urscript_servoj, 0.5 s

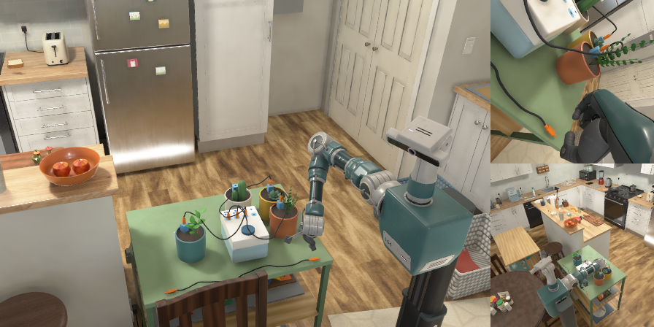R joints -1 87 -48 137 46 -101 146, 187 -374 102, -34 5 -94, -6 -100 -3, 11, tips 18 28 106, 17 65 108, 6 43 75, -10 40 66, -21 39 59. Torso joints 843. Base. Camera 953 841 1374, -31 -79 -54, -93 36 2
servoj([-0.0144, 1.5204, -0.8445, 2.3913, 0.8017, -1.7571, 2.5536])
rq_move(225)
set_thumb([0.018, 0.028, 0.106])
set_index([0.017, 0.065, 0.108])
set_middle([0.006, 0.043, 0.075])
set_ring([-0.010, 0.040, 0.066])
set_little([-0.021, 0.039, 0.059])
set_torso([0.843])
set_base([0.000, 0.000, 0.0000])

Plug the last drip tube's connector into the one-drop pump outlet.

servoj([-0.0676, 1.4544, -0.8922, 2.3058, 0.7318, -1.7438, 2.5811])
set_index([0.018, 0.066, 0.107])
set_little([-0.021, 0.040, 0.059])
set_base([0.000, 0.000, -0.0003])
